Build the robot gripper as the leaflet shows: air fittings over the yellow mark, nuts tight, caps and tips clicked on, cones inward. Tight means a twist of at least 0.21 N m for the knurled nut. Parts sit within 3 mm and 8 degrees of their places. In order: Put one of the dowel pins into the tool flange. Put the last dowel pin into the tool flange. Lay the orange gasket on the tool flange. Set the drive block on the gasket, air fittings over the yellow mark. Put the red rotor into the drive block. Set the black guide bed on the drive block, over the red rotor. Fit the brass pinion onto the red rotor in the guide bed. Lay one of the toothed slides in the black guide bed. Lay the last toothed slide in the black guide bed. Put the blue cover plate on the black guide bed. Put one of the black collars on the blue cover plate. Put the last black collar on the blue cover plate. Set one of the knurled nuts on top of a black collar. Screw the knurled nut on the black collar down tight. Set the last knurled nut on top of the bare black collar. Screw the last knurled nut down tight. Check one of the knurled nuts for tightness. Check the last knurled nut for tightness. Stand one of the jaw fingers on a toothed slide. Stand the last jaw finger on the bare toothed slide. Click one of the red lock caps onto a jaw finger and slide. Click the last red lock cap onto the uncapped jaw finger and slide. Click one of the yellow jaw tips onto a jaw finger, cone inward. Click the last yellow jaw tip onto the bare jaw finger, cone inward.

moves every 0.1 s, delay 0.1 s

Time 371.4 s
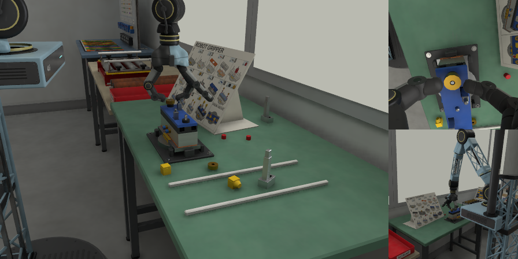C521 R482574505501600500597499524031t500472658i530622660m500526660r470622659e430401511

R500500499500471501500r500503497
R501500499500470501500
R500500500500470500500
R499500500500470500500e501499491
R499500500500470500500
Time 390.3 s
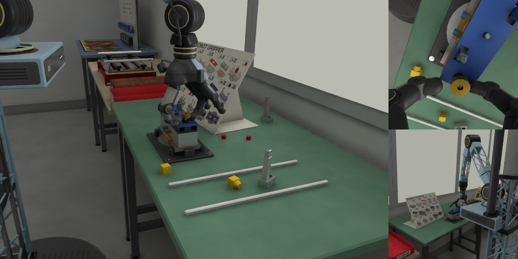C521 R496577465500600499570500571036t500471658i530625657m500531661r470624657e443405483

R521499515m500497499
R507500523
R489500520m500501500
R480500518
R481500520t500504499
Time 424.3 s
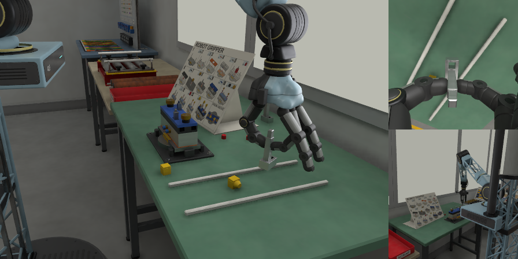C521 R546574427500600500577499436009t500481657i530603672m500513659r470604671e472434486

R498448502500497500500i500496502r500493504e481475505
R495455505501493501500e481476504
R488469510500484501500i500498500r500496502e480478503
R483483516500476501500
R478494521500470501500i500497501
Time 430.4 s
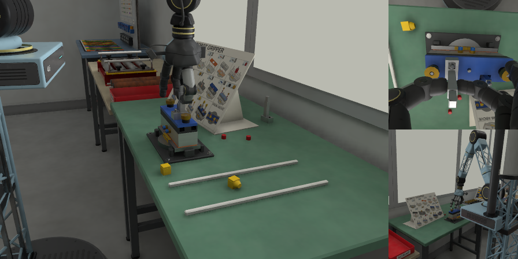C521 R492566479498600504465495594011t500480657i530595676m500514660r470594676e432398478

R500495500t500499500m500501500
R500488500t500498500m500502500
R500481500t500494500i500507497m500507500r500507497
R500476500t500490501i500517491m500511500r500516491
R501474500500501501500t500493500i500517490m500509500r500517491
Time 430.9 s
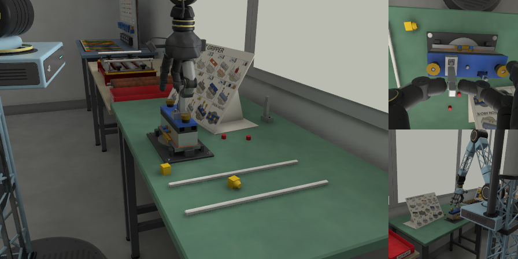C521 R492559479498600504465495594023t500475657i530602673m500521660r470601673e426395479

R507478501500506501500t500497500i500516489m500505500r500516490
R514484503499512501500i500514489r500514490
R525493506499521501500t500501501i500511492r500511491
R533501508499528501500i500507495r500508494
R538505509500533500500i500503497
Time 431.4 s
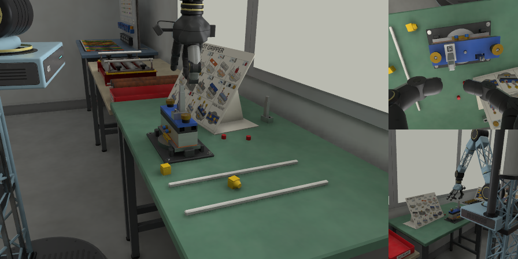C521 R501552481498600504493496600031t500472658i530624658m500526660r470623659e427395482

R540506509500534500500
R540505510500534499500i500501499
R540506510500534499500i500505496e524516520
R540506512501534499500i500505496e524517522
R541507513501534499500i500502498e524519521
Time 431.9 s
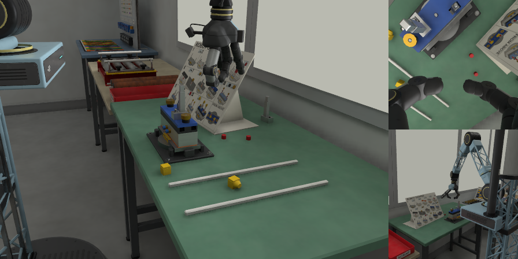C521 R522555486500600505553495585030t500472658i530625657m500526660r470624657e441404491

R542508514501534499500
R542508516501535499500i500501499
R542508519502535499500i500503497
R543510521502534499500
R543511522502534499500
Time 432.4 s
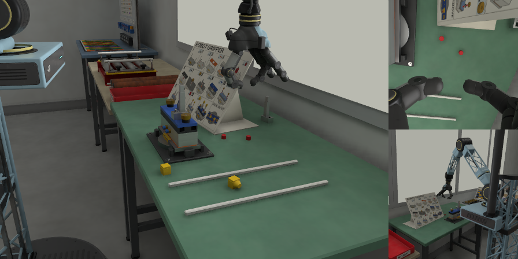C521 R545559495504600507593494536030t500472658i530623659m500526660r470624657e454416503

R543513524502534499500
R541515527503534499500e521532529
R539518529503534499500
R536520533503534499500
R533522537503534499500
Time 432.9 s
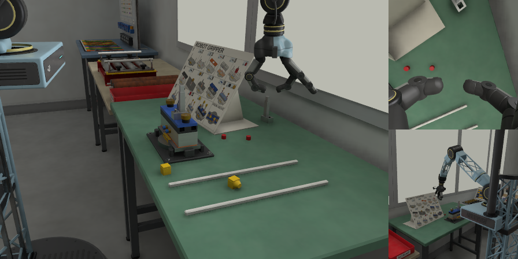C521 R566568509508599507597494474030t500472658i530622659m500526660r470624657e465434518

R528522541504533499500
R522520543504531498500
R513514545504528498500
R504509546504525499500
R495504545503522499500e487509533
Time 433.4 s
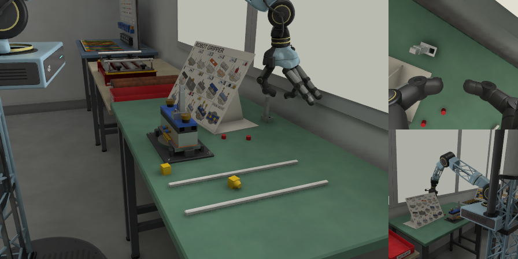C521 R576576532512599508569497428030t500472658i530622659m500526660r470624657e468449533

R490500542503518499500
R488500534502514500500
R490501523501510500500
R494503512501505500500
R497502506501502500500
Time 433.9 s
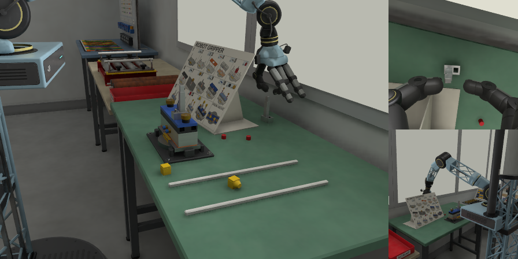C521 R571577547514599508550500414030t500472658i530622659m500526660r470624657e462450544

hold
R500501499
hold
hold
hold
hold
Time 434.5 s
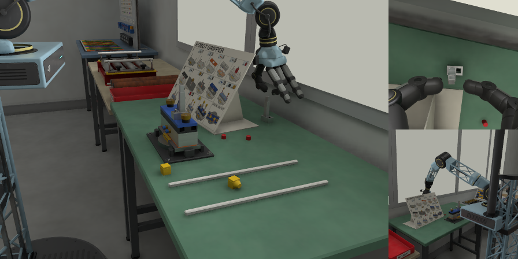C521 R571578548514599509550500413030t500472658i530622659m500526660r470624657e462450544

R499504500
R498509500499499500500
R498519500499498501500
R498525500
R499528499
R499525500
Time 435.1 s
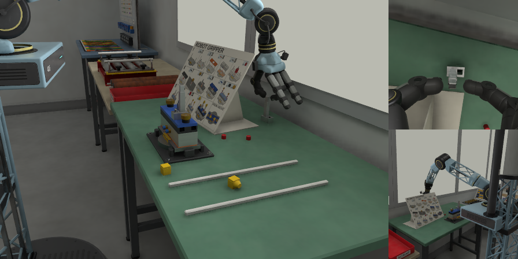C521 R570584548513599508551500414030t500472658i530622659m500526660r470624657e464453544

R499516501
R500508500
hold
hold
hold
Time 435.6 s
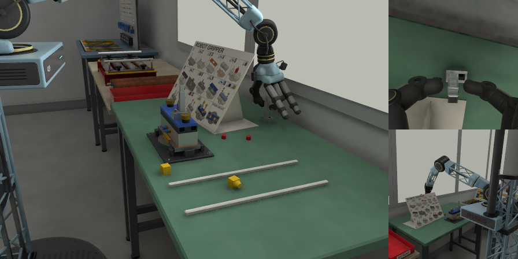C521 R570592548513599508551500414030t500472658i530622659m500526660r470624657e466457544

Rt500503500i500502498m500497500
Rt500505500m500495500
hold
Rt500504500m500495500
Rt500503500m500495500
Rt500503499m500495500
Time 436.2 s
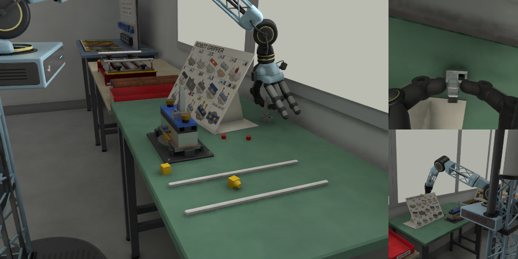C521 R570592548513599508551500414020t500477658i530621660m500520660r470624657e466457544

Rt500503499m500495500
Rt500504500m500495500
Rt500499500m500499500
Rt500502498i500502498m500495497r500498502
Rt500505496i500498501m500490494r500494505
Rt500508496i500494504m500487493r500493506
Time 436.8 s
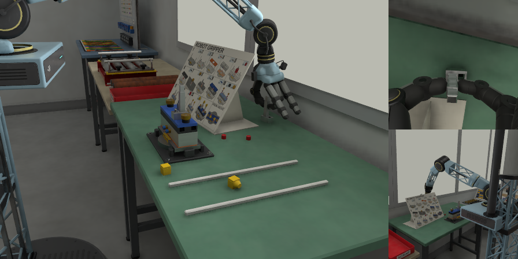C521 R570592548513599508551500414013t500479658i530620661m500515660r470624658e466457544

Ri500493505r500492506
R500498500t500508497i500495503m500488494r500492506
R500494500i500499501r500492506
R500489499i500501499r500492505
R500486495499498500500m500487493r500492505
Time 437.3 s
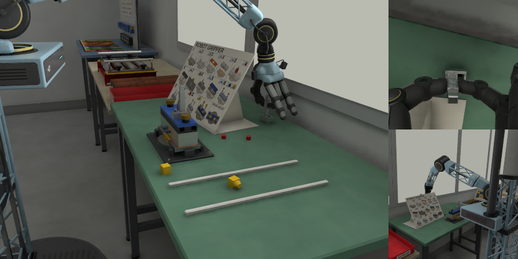C521 R570590548513599508551500414011t500481657i530607671m500514660r470610669e465456544

R502486488499496500500r500492505e499493496
R505488476499493500500i500496502r500492504e504492488
R508491462499488500500i500494503r500494503e510492477
R506492453499485500500i500494503r500496502
R501492449499484501500i500494503r500496502
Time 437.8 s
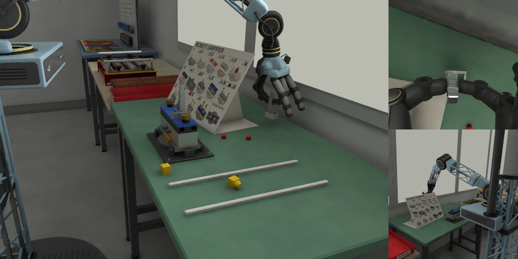C521 R572585533512599508565498424011t500481657i530603673m500514660r470599674e468452536

R493489451499484501500i500494503
R484486453499484501500
R476484457499484501500i500496502r500498501
R470482460499484501500
R465482466500484502500
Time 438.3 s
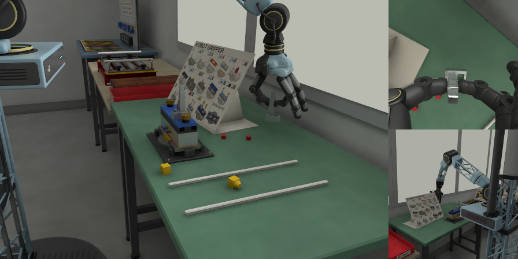C521 R563578510509599509584497446011t500481657i530596676m500514660r470596676e467438519

R460481471500485502500e482467480
R456480478500485502500
R453480484499484502500
R452482488500484502500
R451483491500484502500
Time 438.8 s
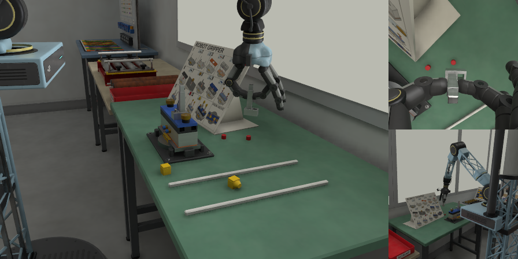C521 R540568499505599511596499472011t500481657i530596676m500514660r470595676e455419509

R449483494500483502500
R448483497500483502500
R448484498501483502500e469473489
R448484498501483502500
R448484499501483502500
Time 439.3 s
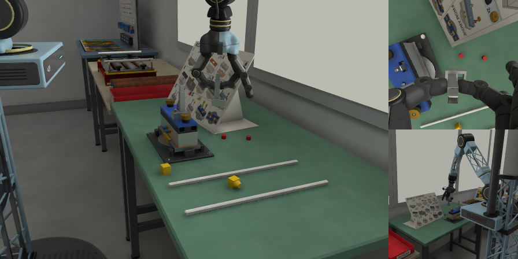C521 R513559497500599513600500503011t500481657i530596676m500514660r470595676e438404502

R448485499501483502500
R450487499501483502500
R453490499501484502500
R462495500501487501500
R475503501501492501500
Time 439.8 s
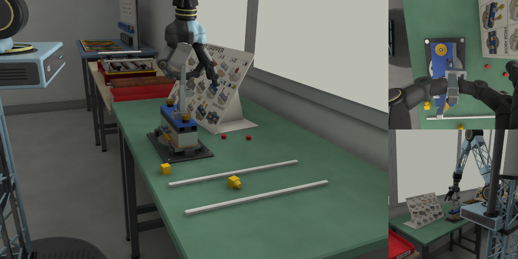C521 R489554496496599514595500532011t500481657i530596676m500514660r470595676e421393495

R487507500500496501500
R496507500
hold
hold
R500500500
hold
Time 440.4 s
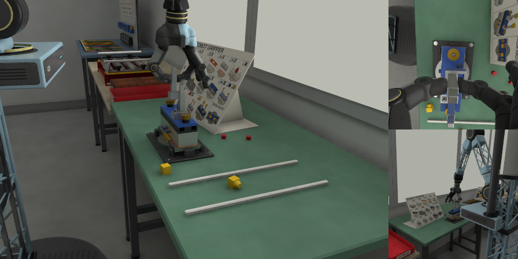C521 R485556496494599514594500535011t500481657i530596676m500514660r470595676e422394494

hold
R500501500
R500503500501500499500
R500504501
R499504501501501499500
R500504501500501498500
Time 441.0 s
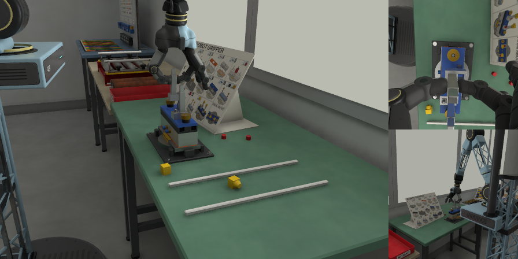C521 R485558497495599515594499535011t500481657i530596676m500514660r470595676e423394494

R500504501
R500504501
R500505500
R500505500
R499505500
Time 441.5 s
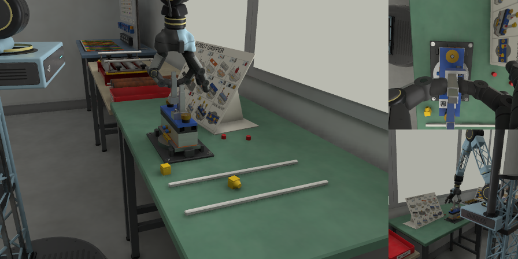C521 R485560497497599515594498534010t500481657i530596676m500514660r470595676e425395494

R499505500
R500506500
R500506500
R500505500
R500505500501500499500
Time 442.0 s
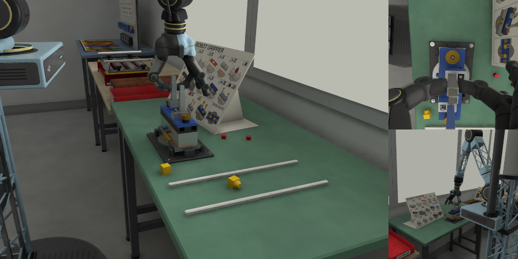C521 R485563497497599515594498534010t500481657i530596676m500514660r470595676e427396494

R500505500
R500505499
R500505500
R500504500
hold
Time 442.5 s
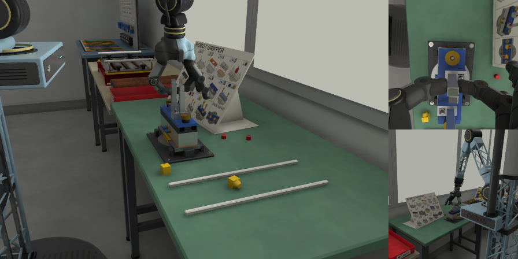C521 R485566497497599515594497534010t500481657i530596676m500514659r470595676e429397493

R500500500
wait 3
R500500500
hold
Rt500504498m500492496
R500501500t500501500m500498500
Rt500499500m500501500
hold
R500499500t500499500
R500497500t500499500m500501500
R500492500t500496500m500504500
R500482500t500495500
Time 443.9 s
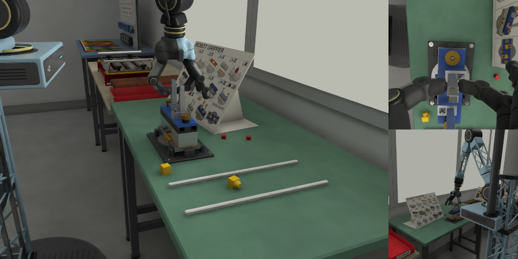C521 R485565497497599515594497534015t500479657i530596676m500517660r470595676e429397493

R501474499t500497500
R502469497500501501500t500499500i500514492m500502500r500514492
R508471491499502501500t500501500i500517490r500517491
R519479482499504500500i500516490r500519489
R530488473500506500500i500515489m500501500r500514490
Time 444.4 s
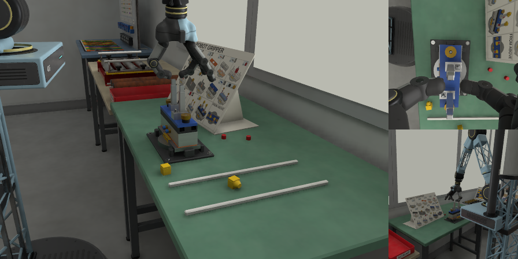C521 R489551493498599515595497531022t500476657i530611667m500521660r470613667e418392492

R537496466500507501500i500512491r500507494
R540499463499508501500i500509493r500505496
R540500462499508500500i500505496r500505496
R541500464499509499500
R542500469500512499500r500505496e529516498
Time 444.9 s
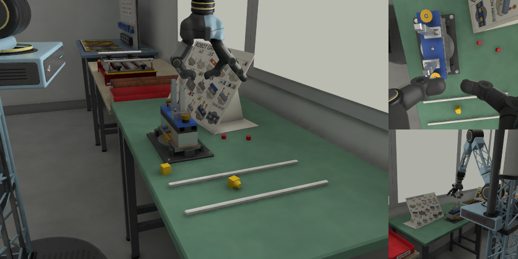C521 R509550475499599514598498517022t500476657i530624658m500521660r470620661e432398488

R542502481500515500500i500501499r500504496e528518504
R542506498499518501500
R538514513499519501500r500504496
R531525524499516500500r500503497
R524535528500512500500
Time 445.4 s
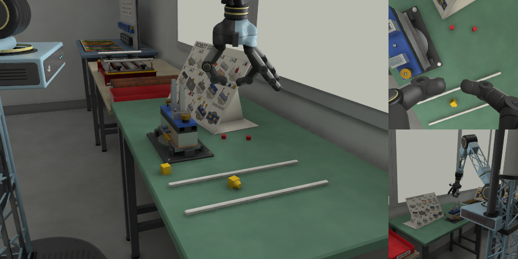C521 R530555474501599514599500487022t500476657i530625657m500521660r470621661e447409493

R521541530500508499500
R519544530500507499500r500503497
R518544531500507499500
R517544531500507499500r500503497
R518544530500506499500r500503497e524532519
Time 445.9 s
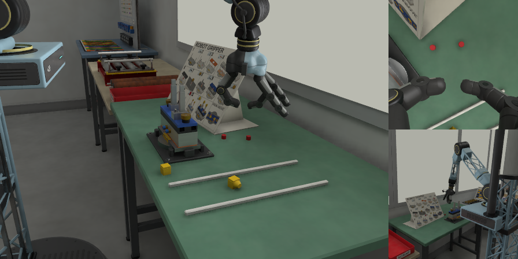C521 R540577489503599513596501474022t500476657i530625657m500521660r470618663e462424502

R517543528500506499500r500503497e522532519
R514539525500505499500r500503497e519529515
R510531518500504499500e514523510
R505519510r500505496e508513505
R501509505e503505501
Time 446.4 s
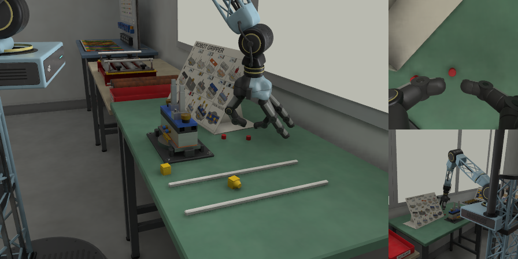C521 R547595500503599513594501466022t500476657i530625657m500521660r470616664e471438509

Rr500506495e501500499
R500500500r500505496
Rr500505496
hold
R500501500
R499504500r500502498
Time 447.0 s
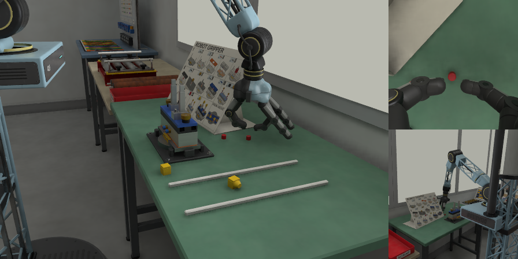C521 R547596500504599513594500466022t500476657i530625657m500521660r470623658e471438509

R499510500
R499516499501500499500
R500518499
R500513499
R500506501
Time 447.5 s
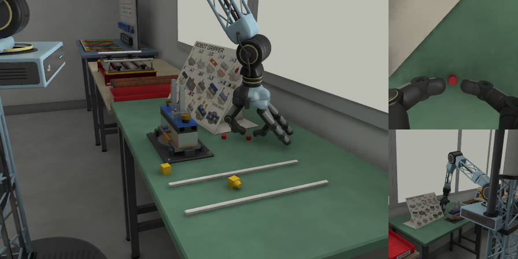C521 R547602500505599514594500466022t500476657i530625657m500521660r470623659e474442507

hold
hold
Rm500499500r500502498
Rt500504500m500496500
R499500499t500505500m500495500
Rm500495500
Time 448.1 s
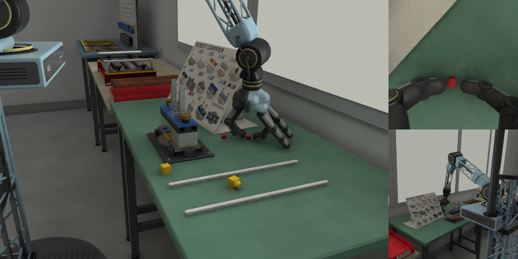C521 R547603500505599514594500466020t500477657i530625657m500520660r470622659e474443507

Rt500503500m500495500
Rt500503501m500495500
Rt500503500m500495500
Rt500500499m500498499
Rt500501498i500496503m500496497r500500499
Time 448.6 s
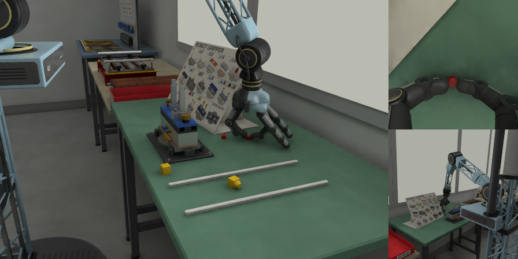C521 R546603500505599514594500466010t500481658i530625657m500514661r470622659e474442507

Rt500503498i500495505m500494497r500499501
Ri500495504r500499501
Ri500494505
Ri500496503
Ri500497502r500499500
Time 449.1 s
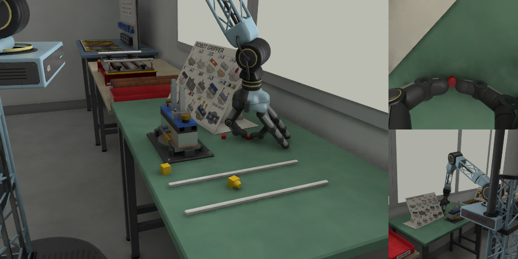C521 R546603500505599514594500466009t500481657i530618663m500513660r470620661e474442507

hold
hold
Rr500497503
hold
hold
